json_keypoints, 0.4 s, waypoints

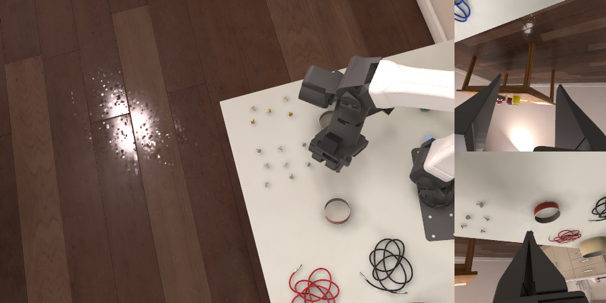R 244 -339 880, 32 40 -86, -77 64 1, 0. L 317 328 931, 59 -30 -75, 46 89 1, 75. Camera 300 287 2205, 11 -45 -88, -99 4 -14
{"right": {"points": [204.9, -386.6, 983.5, 251.7, -345.6, 880.4, 236.0, -332.4, 880.6]}, "left": {"points": [246.5, 363.9, 1021.3, 339.0, 370.3, 931.6, 295.4, 286.0, 930.7]}}

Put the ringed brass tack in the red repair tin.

{"right": {"points": [201.3, -353.6, 965.5, 244.7, -292.7, 871.0, 227.4, -282.7, 871.7]}, "left": {"points": [246.5, 363.8, 1021.3, 339.0, 370.3, 931.6, 295.4, 285.9, 930.8]}}
